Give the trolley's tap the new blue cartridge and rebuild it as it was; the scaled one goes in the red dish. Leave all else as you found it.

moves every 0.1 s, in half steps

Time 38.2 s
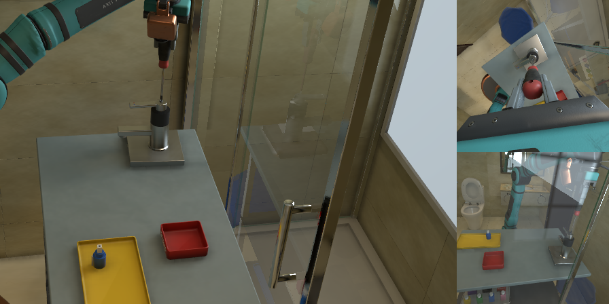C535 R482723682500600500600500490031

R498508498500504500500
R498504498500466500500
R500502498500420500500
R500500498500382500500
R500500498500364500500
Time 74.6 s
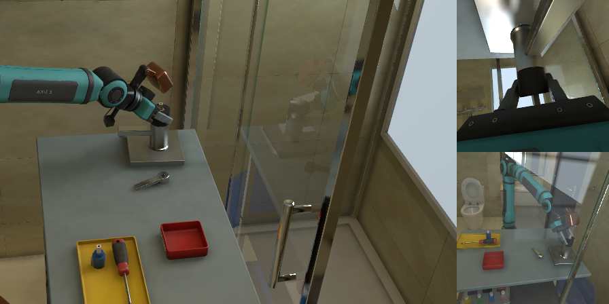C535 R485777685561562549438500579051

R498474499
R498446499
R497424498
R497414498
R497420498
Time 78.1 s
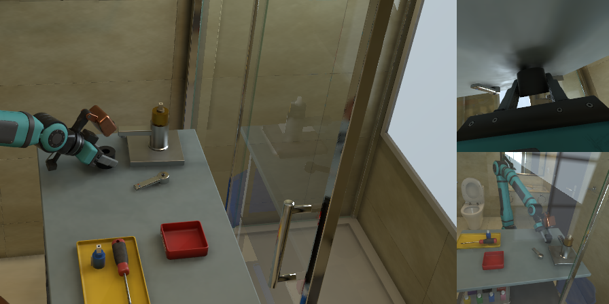C535 R451801663561563548438500579051

R498506499
R498500499
hold
hold
R498498499499500502521
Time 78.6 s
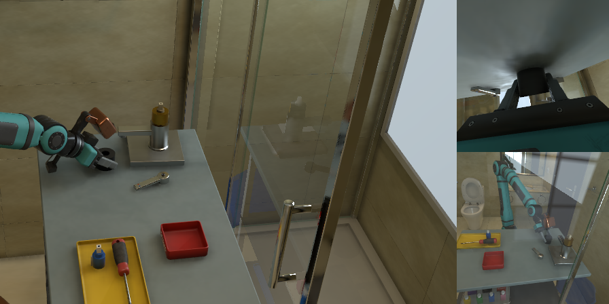C535 R451802663561563548438500579051

hold
hold
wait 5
R499500502
hold
hold
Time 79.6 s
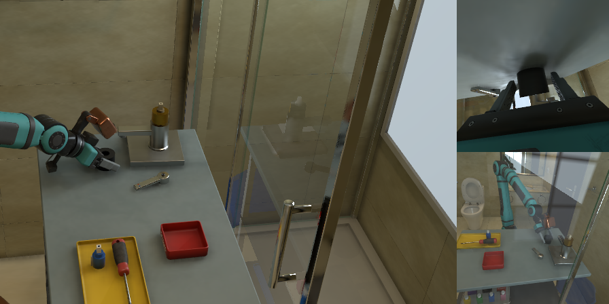C535 R451802663561563548438500579072

hold
hold
R494470495
R487440490
R483402486500506500500
R484384485498512503500
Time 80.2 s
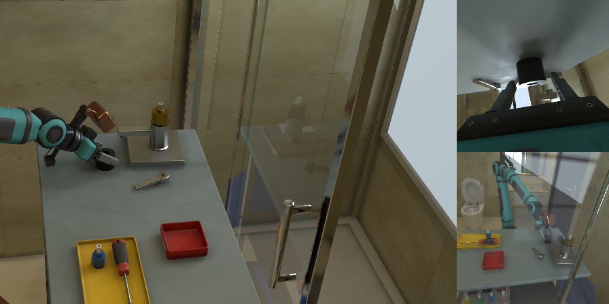C535 R449795662561563548439500579072

R499396492494528508500
R514422498492542514500
R527446507491552516500
R533452511492558516488
R540444514493574523500
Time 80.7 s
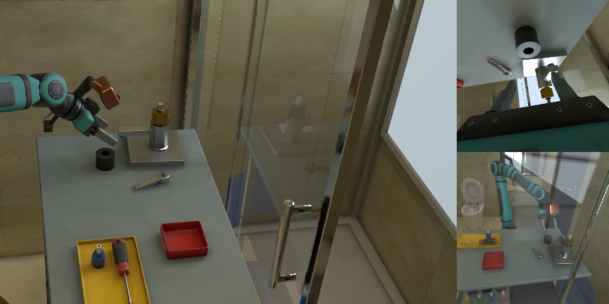C535 R452779662565571527462499593070

R548434515494594532500
R552430521497608539500
R551432526502616541500
R548440529509616540500
R547448532515618538500
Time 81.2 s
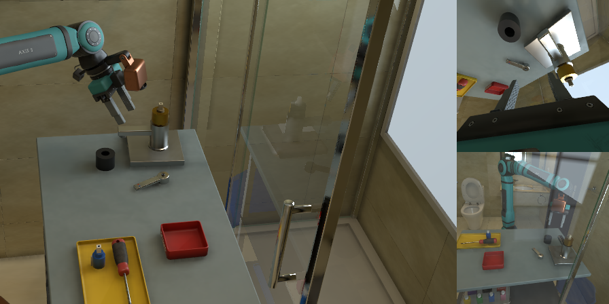C535 R462766666547587484534498594060

R547460536522616537500
R548468539528616533500
R548478543533616527500
R551486545537616522500
R555494548539616512500
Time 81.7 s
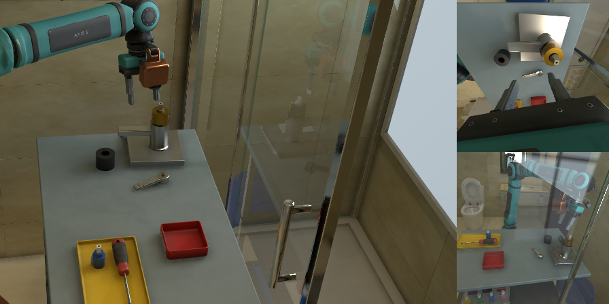C535 R473760675509598480593499537060

R554500547540612507500
R546514541532592503500
R533526528524566499500
R519528514514538499500
R507516505
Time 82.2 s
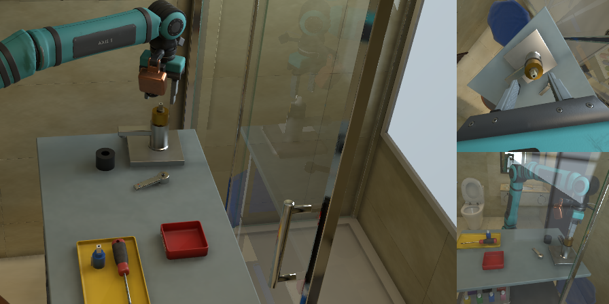C535 R482763682500600499597500477060

hold
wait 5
R497496497
hold
hold
R498518499
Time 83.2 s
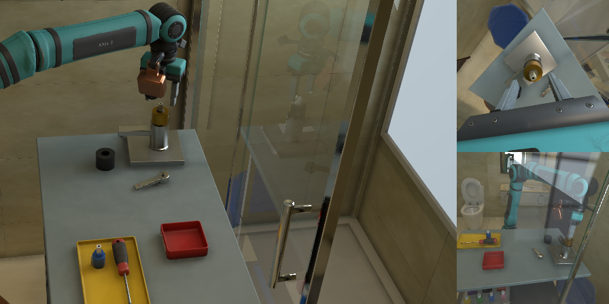C535 R482764683500600500597500475060

R499540498
R499556498
R499558498
R498552499
R498542499
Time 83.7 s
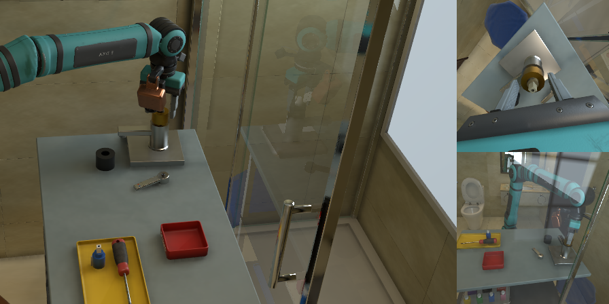C535 R482775683500600500597500475060

R498528499
hold
hold
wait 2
R498496499500500500460
R498496499500500500460
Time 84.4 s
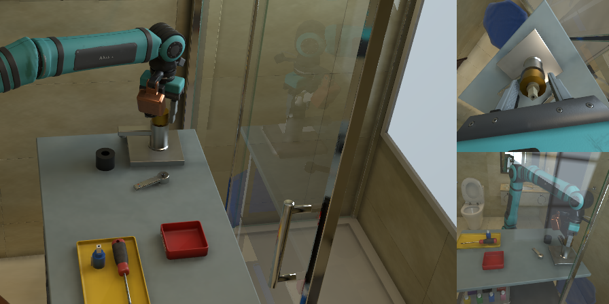C535 R482778683500600500597500475060

R498496499500500500460
R498498499500500500460
R498498499500500500490
R498498499500500500490
R498498499500500500490
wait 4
R498498499500488500500
R498498499500474500500
R498498499500456500500
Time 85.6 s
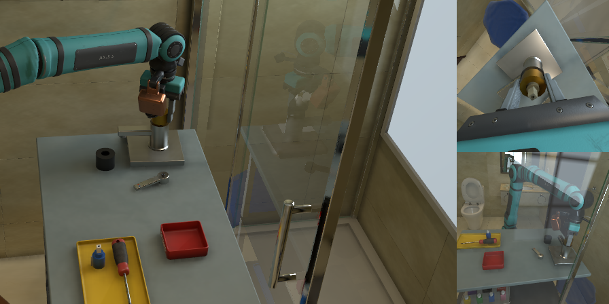C535 R482778683500600500598500480045

R498498498500438500500
R498498498500410500500
R498496498500386500500
R498496498500368500500
R497496497500360500500
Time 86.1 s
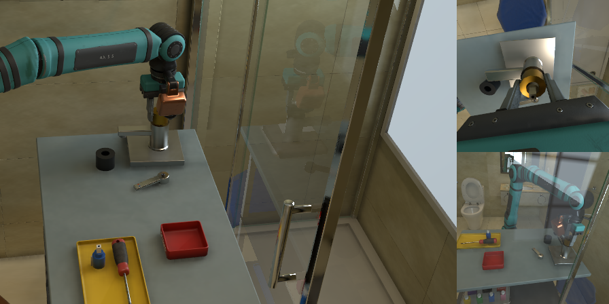C535 R482778683500600500591500542045

R496496498500358500500
R497496498500358500500
R496496498500358500500
R496496498500358500500
R497496497500358500500
